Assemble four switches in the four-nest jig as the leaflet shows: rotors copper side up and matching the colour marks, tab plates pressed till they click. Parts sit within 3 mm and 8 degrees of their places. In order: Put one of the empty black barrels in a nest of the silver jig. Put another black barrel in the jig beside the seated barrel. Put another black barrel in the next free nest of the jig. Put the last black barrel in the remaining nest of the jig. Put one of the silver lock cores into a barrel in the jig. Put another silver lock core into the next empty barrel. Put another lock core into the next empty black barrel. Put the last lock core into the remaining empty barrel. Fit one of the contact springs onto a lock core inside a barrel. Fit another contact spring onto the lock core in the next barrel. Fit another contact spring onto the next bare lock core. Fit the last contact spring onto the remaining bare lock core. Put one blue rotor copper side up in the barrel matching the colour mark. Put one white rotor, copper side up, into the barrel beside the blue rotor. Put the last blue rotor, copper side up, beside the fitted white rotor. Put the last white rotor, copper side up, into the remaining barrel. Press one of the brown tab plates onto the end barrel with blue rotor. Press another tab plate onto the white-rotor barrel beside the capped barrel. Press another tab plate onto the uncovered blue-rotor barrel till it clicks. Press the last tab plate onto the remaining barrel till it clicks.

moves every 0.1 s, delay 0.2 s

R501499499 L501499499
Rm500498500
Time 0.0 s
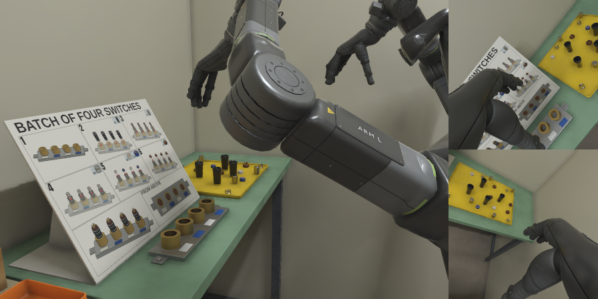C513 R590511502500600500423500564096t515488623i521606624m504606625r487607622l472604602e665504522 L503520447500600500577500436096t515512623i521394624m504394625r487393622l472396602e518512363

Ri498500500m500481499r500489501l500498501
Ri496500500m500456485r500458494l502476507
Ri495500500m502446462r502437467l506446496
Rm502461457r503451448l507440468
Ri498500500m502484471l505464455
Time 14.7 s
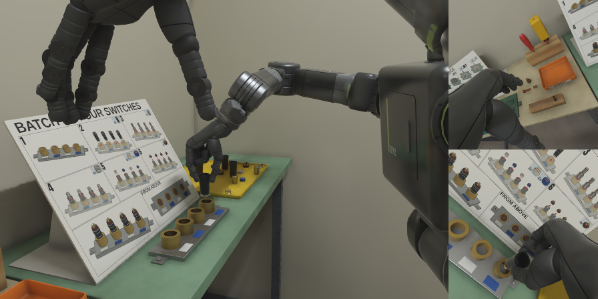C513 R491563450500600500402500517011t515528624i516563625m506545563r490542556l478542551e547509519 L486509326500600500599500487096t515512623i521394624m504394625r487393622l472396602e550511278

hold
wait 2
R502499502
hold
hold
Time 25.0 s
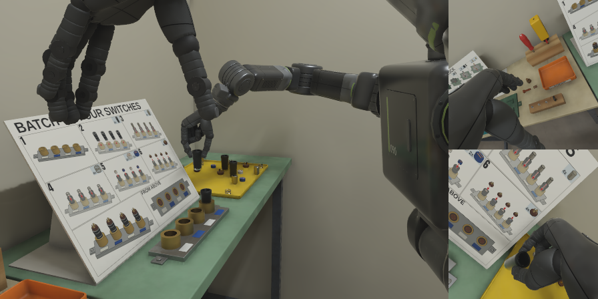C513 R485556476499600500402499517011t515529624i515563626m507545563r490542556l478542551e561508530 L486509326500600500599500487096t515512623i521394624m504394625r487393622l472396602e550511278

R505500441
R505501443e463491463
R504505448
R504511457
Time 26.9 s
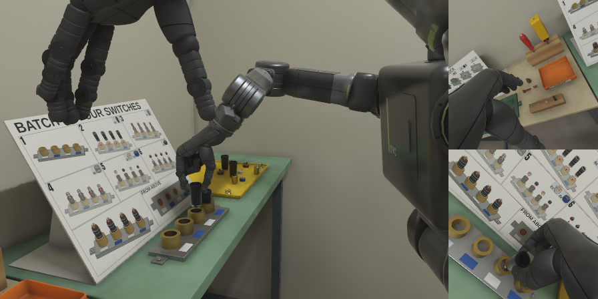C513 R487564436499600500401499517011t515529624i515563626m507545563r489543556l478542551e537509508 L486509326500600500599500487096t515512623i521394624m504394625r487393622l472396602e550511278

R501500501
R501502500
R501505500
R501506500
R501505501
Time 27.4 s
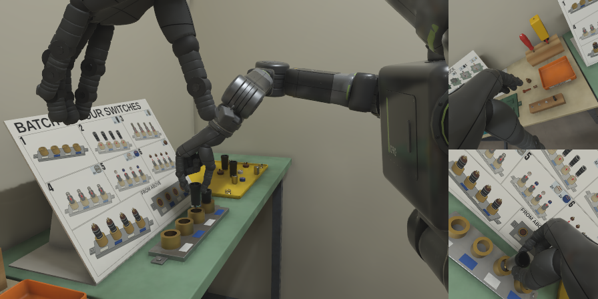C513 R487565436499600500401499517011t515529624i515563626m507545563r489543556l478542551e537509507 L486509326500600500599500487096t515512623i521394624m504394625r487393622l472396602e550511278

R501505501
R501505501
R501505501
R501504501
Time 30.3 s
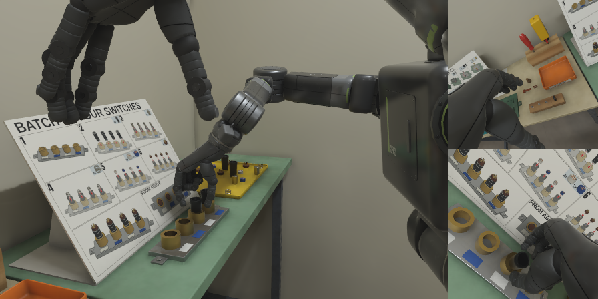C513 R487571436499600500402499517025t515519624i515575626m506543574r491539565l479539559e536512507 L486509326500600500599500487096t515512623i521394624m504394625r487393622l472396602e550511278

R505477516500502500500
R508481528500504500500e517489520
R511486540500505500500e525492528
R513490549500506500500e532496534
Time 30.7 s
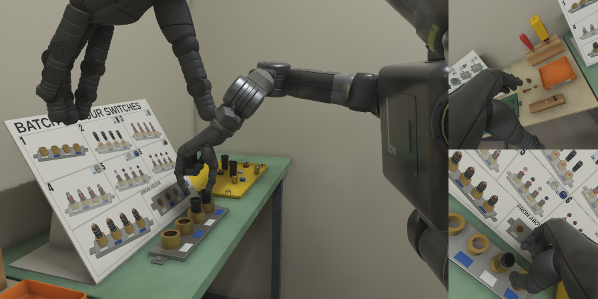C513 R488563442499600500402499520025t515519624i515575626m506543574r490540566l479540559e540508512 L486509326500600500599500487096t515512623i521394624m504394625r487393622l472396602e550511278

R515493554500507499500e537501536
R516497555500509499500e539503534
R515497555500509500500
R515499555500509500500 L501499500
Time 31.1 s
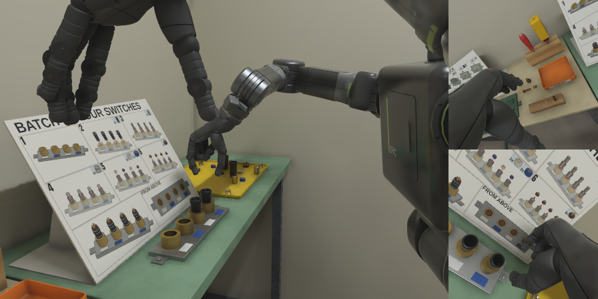C513 R494560462500600500404500529025t515519624i515575626m506543574r490540566l479540559e555508525 L486509326500600500599500487096t515512623i521394624m504394625r487393622l472396602e550511278

R515499556500509500500
R515499555500509500500
R515499555501509500500
R515500554501509500500e543507515
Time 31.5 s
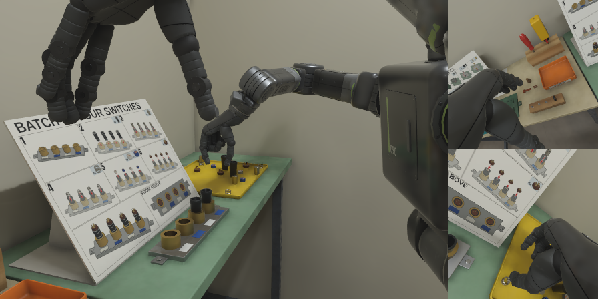C513 R500560484500600499409500541025t515519624i515575626m506543574r490540566l479540559e573511536 L486509326500600500599500487096t515512623i521394624m504394625r487393622l472396602e550511278

R515501555500509500500e545506513
R515502555500508500500
R514504552500507500500
R513507546500506500500
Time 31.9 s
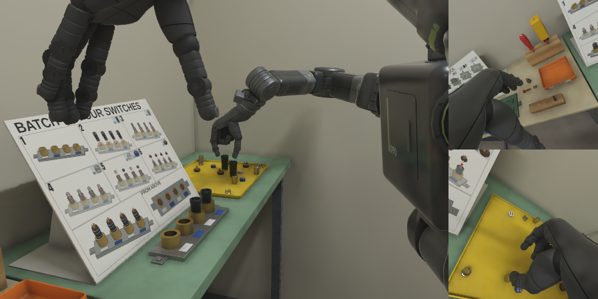C513 R506561505499600500414500551025t515519624i515575626m506543574r490540566l479540559e591514541 L486509326500600500599500487096t515512623i521394624m504394625r487393622l472396602e550511278

R510510537500505500500
R507512524
R503510513
R501506504
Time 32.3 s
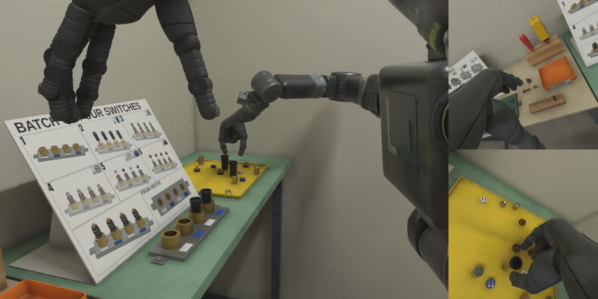C513 R510565520500600499418500557025t515519624i515575626m506543574r490540566l479540559e602518542 L486509326500600500599500487096t515512623i521394624m504394625r487393622l472396602e550511278

hold
hold
hold
hold
hold
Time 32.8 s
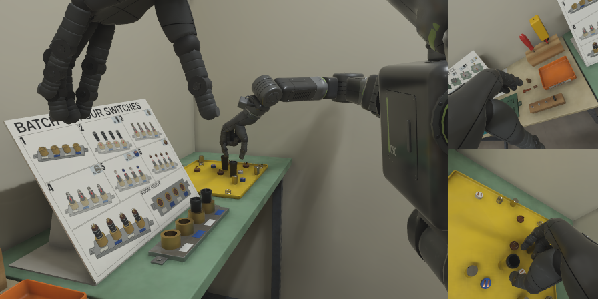C513 R510566521500600500418500557025t515519624i515575626m506543574r490540566l479540559e602518542 L486509326500600500599500487096t515512623i521394624m504394625r487393622l472396602e550511278

hold
R500499499
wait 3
R499504500
R498509500
R498513501
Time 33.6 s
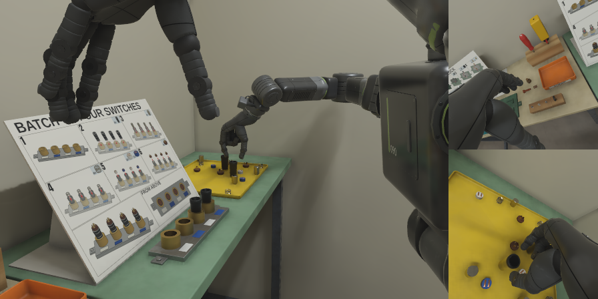C513 R510567521500600500418500557025t515519624i515575626m506543574r490540566l479540559e602518542 L486509326500600500599500487096t515512623i521394624m504394625r487393622l472396602e550511278

R499515501
R500514500
R500510500
R501505500
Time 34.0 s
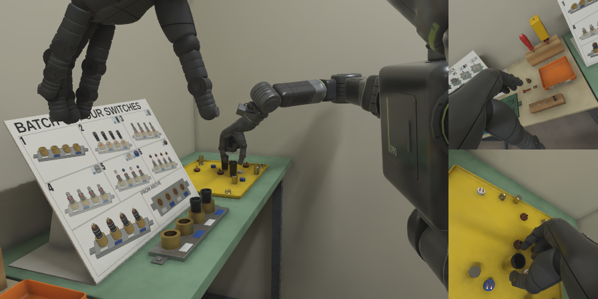C513 R509573521500600500418500557025t515519624i515575626m506543574r490540566l479540559e601519542 L486509326500600500599500487096t515512623i521394624m504394625r487393622l472396602e550511278

hold
hold
R500499499
hold
Rt500506500i500493500
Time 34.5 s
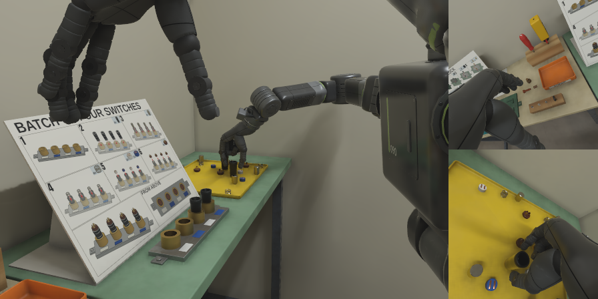C513 R509574521500600500418500557025t515519624i515575626m506543574r490540566l479540559e601519542 L486509326500600500599500487096t515512623i521394624m504394625r487393622l472396602e550511278

Rt500512500i500487500
Rt500512500i500486500
Rt500511500i500492499
Rt501503499i501494498
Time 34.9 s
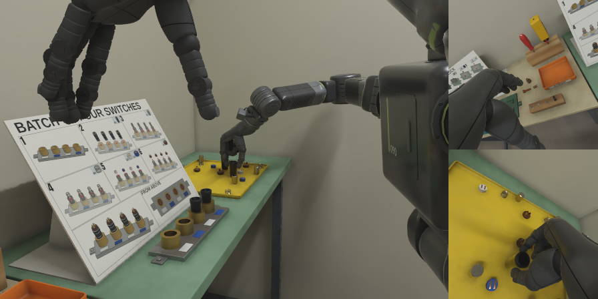C513 R509574521500600500418500557011t515528625i515565627m506543574r490540566l479540559e601519542 L486509326500600500599500487096t515512623i521394624m504394625r487393622l472396602e550511278

Rt501509497i502488496m500500498r500500498l500500498
Rt502515494i503482494m500500497r500500497
Rt502518494i503482494m500500497l501500497
R501496500t502519494i503482494m500500497r500500497
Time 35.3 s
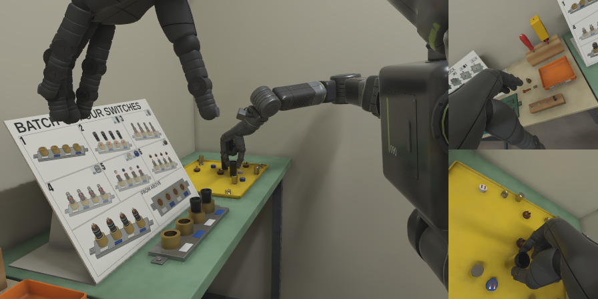C513 R509574521500600500418500557011t515528625i515563626m506543572r490540564l478540558e601519542 L486509326500600500599500487096t515512623i521394624m504394625r487393622l472396602e550511278

R501491500m500500497r500500497l501501498
R500482499m500500497l500500498
R499472496m500500497r500501497l500500498
R497465489
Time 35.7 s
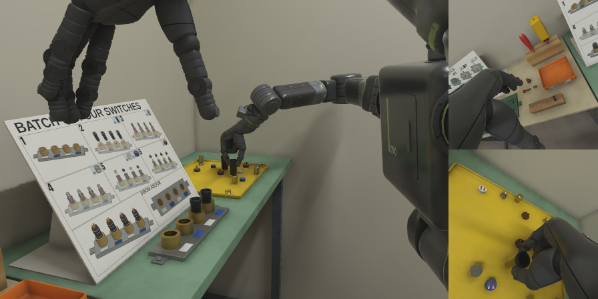C513 R509571521500600500418500557010t515528624i516563626m506544569r490540561l479540555e601519542 L486509326500600500599500487096t515512623i521394624m504394625r487393622l472396602e550511278

R495462480m500500497r500501497l500501498
R492464469e472486497
R489470459m500500497r500501498l500501498e462482494
R487479451e456481491
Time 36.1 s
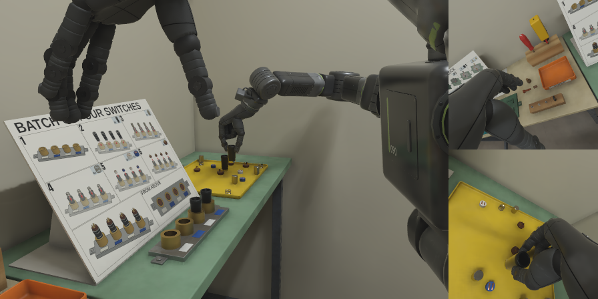C513 R507557514499600500418500557010t515529624i516563626m506544565r490541558l478541553e595516542 L486509327500600500599500487096t515512623i521394624m504394625r487393622l472396602e550511278

R487488446
R486493445t502518495m500501499r500501499
R486497444
R486498444
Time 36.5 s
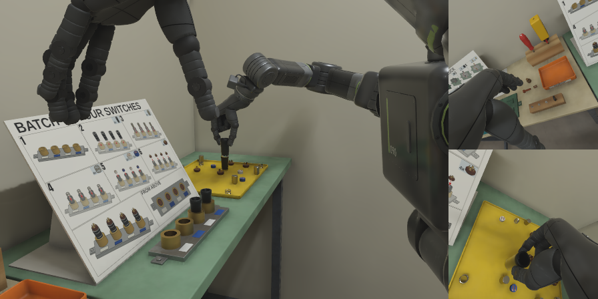C513 R501551494500600500418500557010t515528624i516563626m506544563r490542556l478541551e577509537 L486509326500600500599500487096t515512623i521394624m504394625r487393622l472396602e549511278

R486499444e449485469
R486499445
R486499445500500500500
R487500444
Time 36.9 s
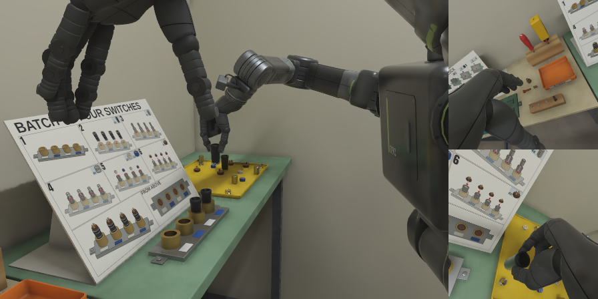C513 R495551472500600500418500557011t515528624i516563626m506545563r490542556l478541551e557503526 L486509326500600500599500487096t515512623i521394624m504394625r487393622l472396602e550511278

R487499444e458493454
R487500444e463492453
R486501445
R486505446
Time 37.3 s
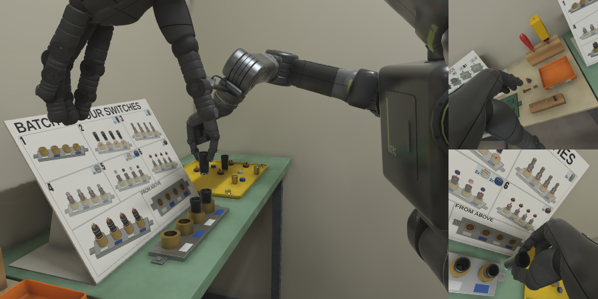C513 R489551449500600500418500557011t515528624i516563626m506545563r490542556l478541551e540501509 L486509326500600500599500487096t515512623i521394624m504394625r487393622l472396602e550511278

R487510448
R489516454
R492522464e484511464
R495524477e490511477
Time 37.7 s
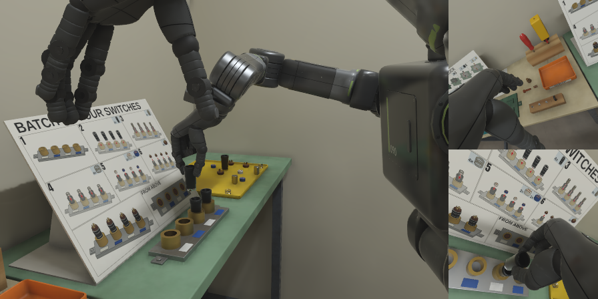C513 R483555428500600500418500557011t515528624i516563626m506545563r490542556l478541551e528503490 L486509326500600500599500487096t515512623i521394624m504394625r487393622l472396602e550511278

R498521489e494511487
R499514497e497508494
R501506500
hold
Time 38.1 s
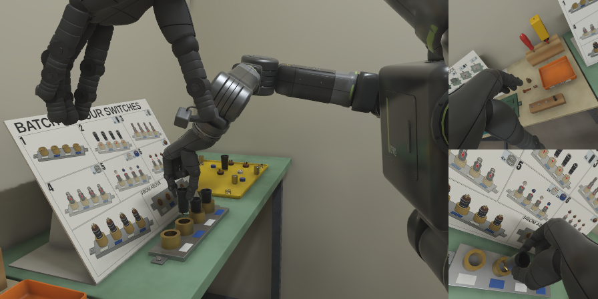C513 R482564422500600500418500557011t515528624i516563626m506545563r490542556l478541551e525507483 L486509326500600500599500487096t515512623i521394624m504394625r487393622l472396602e549511278

hold
hold
R501499501
hold
hold
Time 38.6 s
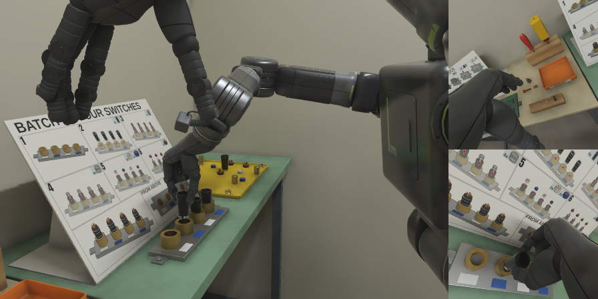C513 R482564422500600500418500557011t515528624i516563626m506545563r490542556l478541551e525507483 L486509326500600500599500487096t515512623i521394624m504394625r487393622l472396602e550511278

R502499502
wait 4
R500501501
R500504501
R500506501
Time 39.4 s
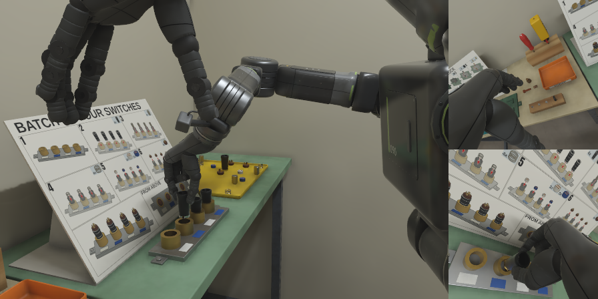C513 R482565422500600500418500557011t515528624i516563626m506545563r490542556l478541551e525507483 L486509326500600500599500487096t515512623i521394624m504394625r487393622l472396602e550511278

R501505501
R501504501
R502505501
R501505501
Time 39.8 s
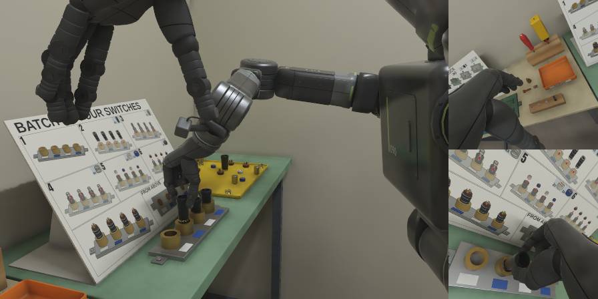C513 R481567422500600500418500557011t515528624i516563626m506545563r490542556l478541551e525508483 L486509326500600500599500487096t515512623i521394624m504394625r487393622l472396602e550511278

R501505501
R501505500
R501505500
R501505501
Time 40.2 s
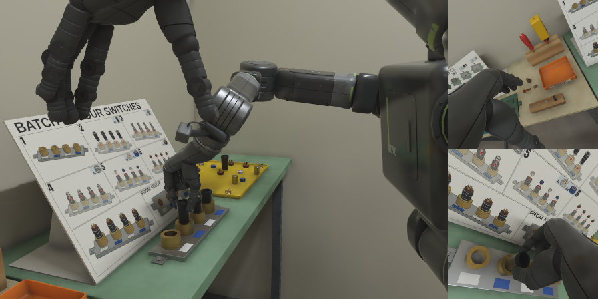C513 R482570422500600500418500557011t515528624i516563626m506545563r490542556l478541551e525510483 L486509326500600500599500487096t515512623i521394624m504394625r487393622l472396602e550511278

R501504501
R501505501
R501505501
R501504501
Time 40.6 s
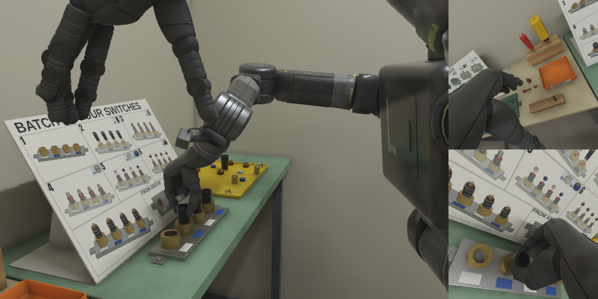C513 R482572422500600500418500557011t515528624i516563626m506545563r490542556l478541551e525511483 L486509326500600500599500487096t515512623i521394624m504394625r487393622l472396602e550511278

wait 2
Rt502514496i502486496
Rt501505499i501495499
Rt500499500i500501500
Rt500499500i500501500
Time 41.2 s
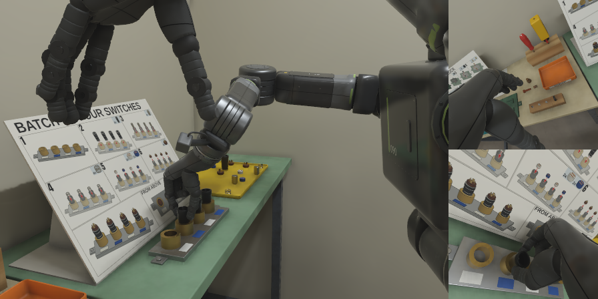C513 R482573422500600500418500557011t515528624i516563626m506545563r490542556l478541551e525512483 L486509326500600500599500487096t515512623i521394624m504394625r487393622l472396602e550511278

Rt500498500i500502500
Rt500498500i500502500
Rt500495500i500506500m500500502r500499501l500499501
Rt500493500i499509500m500499506r500497503l500499504
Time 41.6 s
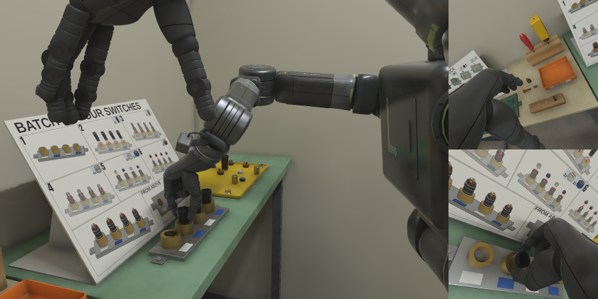C513 R482573422500600500418500557015t515525624i516566626m506545563r490542556l478541551e525512483 L486509326500600500599500487096t515512623i521394624m504394625r487393622l472396602e550511278

Rt500495500i499507499m500500506r500499506l500499503
Rm500500506r500499505l501499506
Rm500500505l501499504
Rm500499504r500500502l501499504
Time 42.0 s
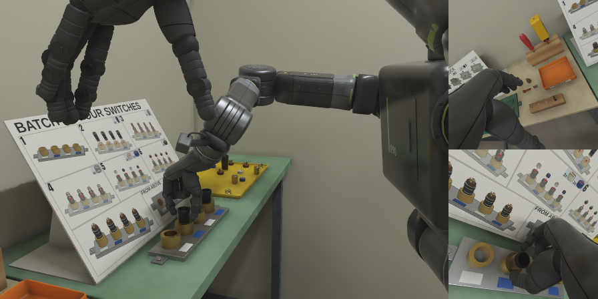C513 R482573422500600500418500557025t515520624i515574625m506544570r490540561l478540556e525512483 L486509326500600500599500487096t515512623i521394624m504394625r487393622l472396602e550511278

R501497501r500500502
R501490501i500499500r500500502
R501483502m500500501r500500502
R502477507e503486505
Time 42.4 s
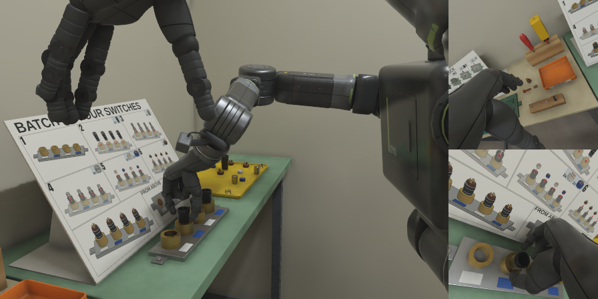C513 R481572422500600500418500557025t515519624i515575625m506543573r490540564l479539559e525511483 L486509326500600500599500487096t515512623i521394624m504394625r487393622l472396602e550511278

R504476515r500500501e506484513
R506478529e511486526
R508484543e517491539
R509490554e522496546
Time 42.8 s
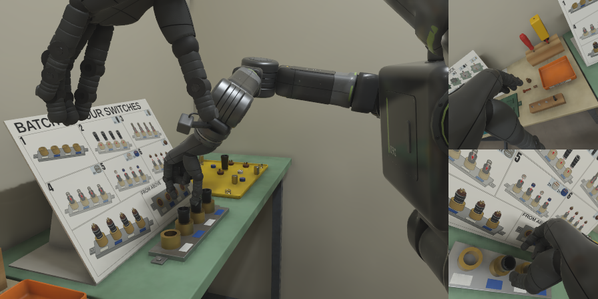C513 R483563427500600500418500557025t515519624i515574625m506543574r490540565l479539560e527506489 L486509326500600500599500487096t515512623i521394624m504394625r487393622l472396602e549511278

R510493558e527498549
R511496560e532499550
R511498560
R511499560
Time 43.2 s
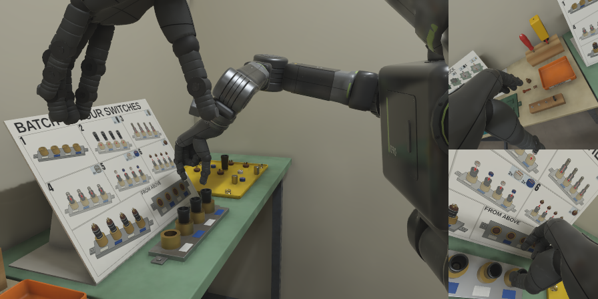C513 R486561450500600500418500557025t515519624i515574625m506543574r490540566l479539560e538505508 L486509326500600500599500487096t515512623i521394624m504394625r487393622l472396602e549511278

R511499561
R511499561e545505539
R511499561e547506535
R511499561e549508532
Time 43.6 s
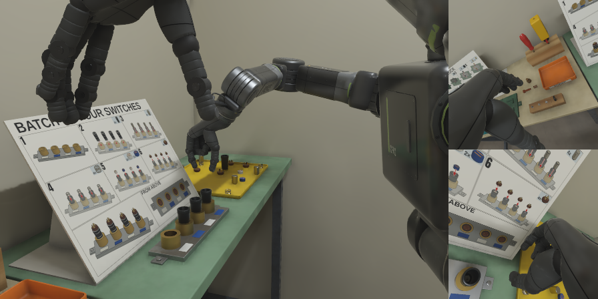C513 R491560473500600500418500557025t515519624i515574625m506543574r490540566l479539560e555507526 L486509326500600500599500487096t515512623i521394624m504394625r487393622l472396602e550511278

R511499561e550508528
R511499561
R511499561
R511500560
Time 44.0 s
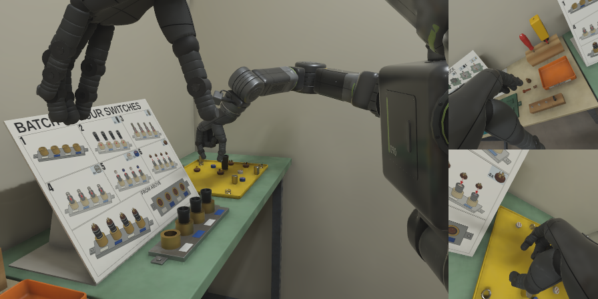C513 R495560497500600500418500557025t515519624i515574625m506543574r490540566l479539560e575510537 L486509326500600500599500487096t515512623i521394624m504394625r487393622l472396602e550511278

R511500560
R511501560
R511502559
R509505553
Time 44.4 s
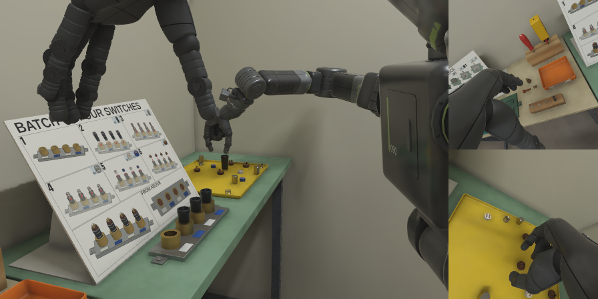C513 R499561521500600500418500557025t515519624i515574625m506543574r490540566l479539560e592515541 L486509326500600500599500487096t515512623i521394624m504394625r487393622l472396602e550511278

R508508545
R506511532
R504512519
R502508508
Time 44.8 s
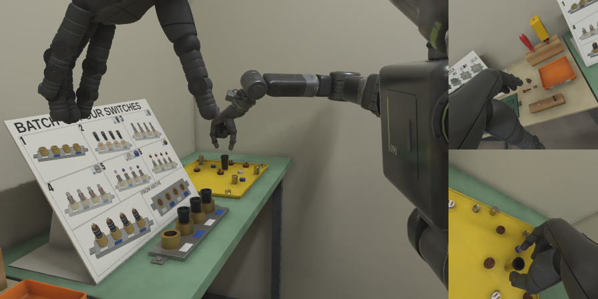C513 R503564539500600500418500557025t515519624i515574625m506543574r490540566l479539560e601517542 L486509327500600500599500487096t515512623i521394624m504394625r487393622l472396602e550511278

hold
hold
hold
hold
hold
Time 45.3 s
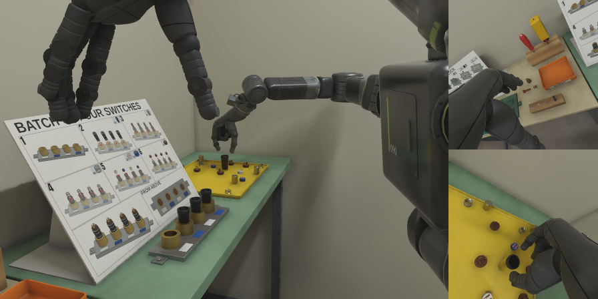C513 R503566542500600500418500557025t515519624i515574625m506543574r490540566l479539560e602518542 L486509326500600500599500487096t515512623i521394624m504394625r487393622l472396602e550511278

R499499498
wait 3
R500504500
R500509501
R500514501
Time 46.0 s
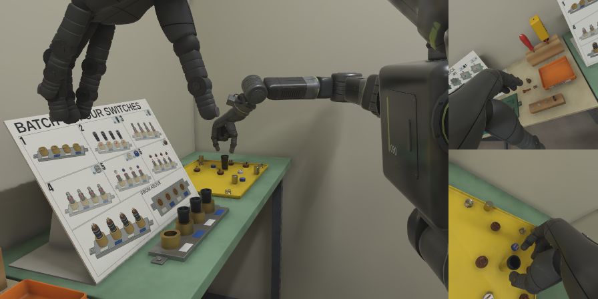C513 R503566541500600500418500557025t515519624i515574625m506543574r490540566l479539560e601518542 L486509326500600500599500487096t515512623i521394624m504394625r487393622l472396602e550511278

R500515500
R500513500
R501510500
hold
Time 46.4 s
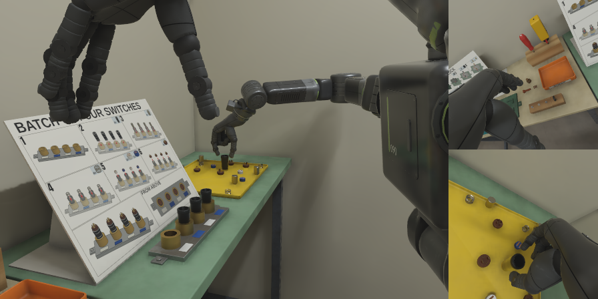C513 R503572541500600500418500557025t515519624i515574625m506543574r490540566l479539560e601519542 L486509327500600500599500487096t515512623i521394624m504394625r487393622l472396602e550511278

R501502499
hold
hold
hold
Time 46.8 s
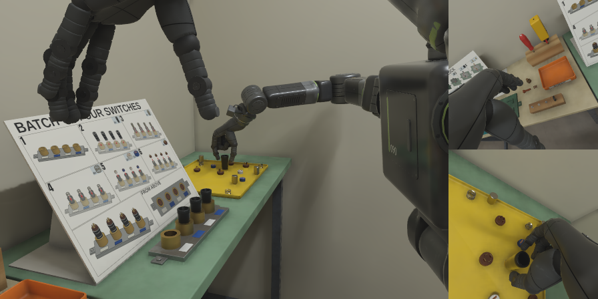C513 R503574541500600500418500557025t515519624i515574625m506543574r490540566l479539560e601519542 L486509326500600500599500487096t515512623i521394624m504394625r487393622l472396602e550511278

Rt500506500i500495500
Rt500511500i500490500
Rt500512500i500489500
Rt500511500i501489500
Rt500502499i500498499
Rt501508497i502492497m500500498r500501498l500501498
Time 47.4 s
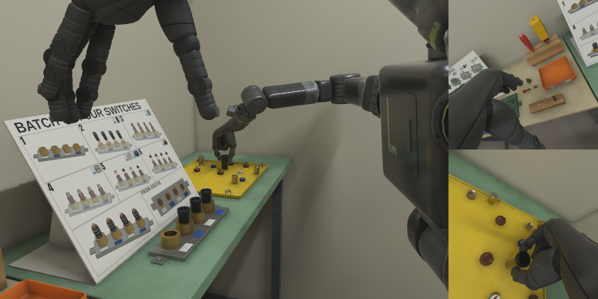C513 R503574541500600500418500557011t515528625i515566626m506543574r490540566l479539560e601519542 L486509326500600500599500487096t515512623i521394624m504394625r487393622l472396602e550511278

Rt501515495i502486495m500500497r500500497l501500497
Rt501516495i502485495m500500497l501500497
R500495500t502517495i502484495m500500497r500500497l501500497
R500489500m500500497r500500497
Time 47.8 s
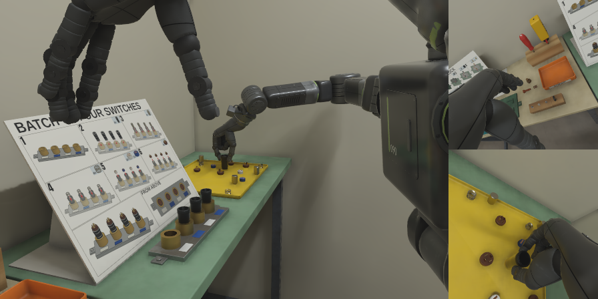C513 R503574541500600500418500557010t515529624i515565625m506543572r490540563l479539557e601519542 L486509326500600500599500487096t515512623i521394624m504394625r487393622l472396602e550511278

R500480498m500500497r500500497l500500498
R500470495m500500497r500500497l500500498
R498462486
R496458473t501516495m500500497r499501498l500501498e488489499 Le500500499
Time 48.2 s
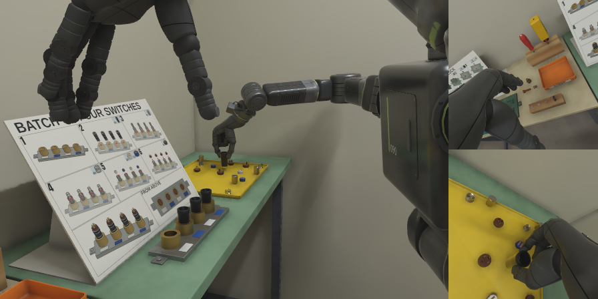C513 R502569541500600500418500557010t515530624i515564625m507544568r491540560l479539554e601518542 L486509327500600500599500487096t515512623i521394624m504394625r487393622l472396602e550511278

R494463460
R491472451m500500497
R490483444m500501498r500501499l500501499
R490491441e463487493
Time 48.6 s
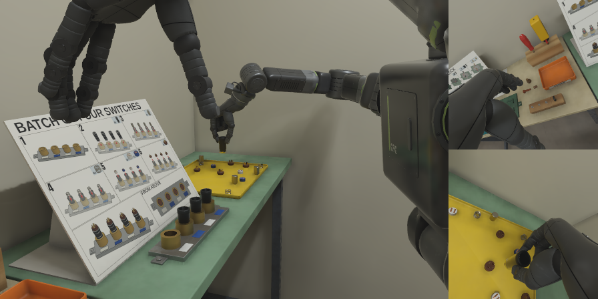C513 R500555530499600500418499557009t515530624i515564625m507544565r490540557l479540552e594514542 L486509327500600500599500487096t515512623i521394624m504394625r487393622l472396602e550511278

R490495440e461484490
R490497440r500502499l500501499e458484486
R489498440e456486483
R490500440e453487478
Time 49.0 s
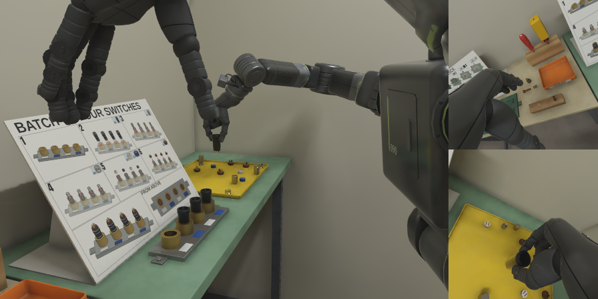C513 R496551507500600500418500557010t515530624i515565625m507544563r490541557l478541552e579509538 L486509326500600500599500487096t515512623i521394624m504394625r487393622l472396602e549511278

R490500440e453489475
R490499440e452489470 Le502498499
R490499441e454489466
R490498441e455489461
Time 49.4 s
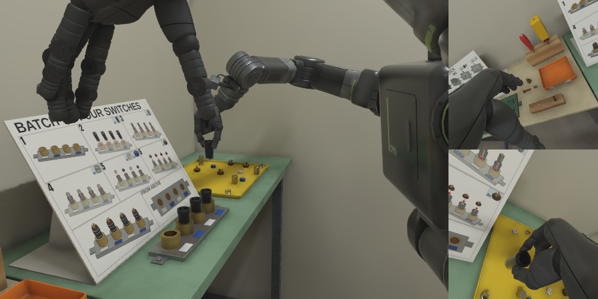C513 R491551483500600500418500557010t515530624i515565625m507544563r490543556l478542551e560504528 L486509326500600500599500487096t515512623i521394624m504394625r487393622l472396602e549511278

R491499441e458491459
R491499441e460493455
R491499441e463496453
R491499441e467496451
